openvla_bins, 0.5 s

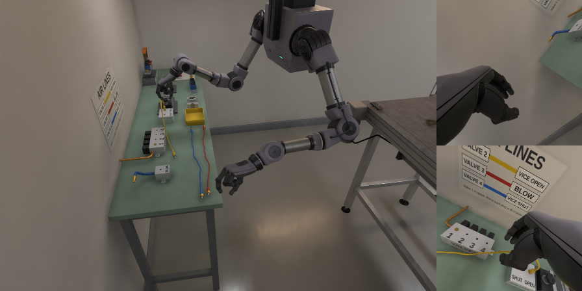R -299 -275 1492, 1 90 44, -100 3 -6, 30, tips 15 24 124, 22 69 125, 5 69 125, -11 40 66, -27 38 59. L 29 165 964, -35 92 17, 91 30 29, 30, tips 15 -25 125, 22 -69 125, 5 -70 125, -11 -40 66, -27 -38 59. Base. Camera 904, -4 -80 -60

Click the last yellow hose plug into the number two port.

128 128 128 128 128 128 80 128 128 128 128 128 128 128 128 128 128 128 128 128 128 128 128 128 128 128 128 128 79 128 128 128 128 128 128 128 128 128 128 128 128 128 128 128 119 138 175
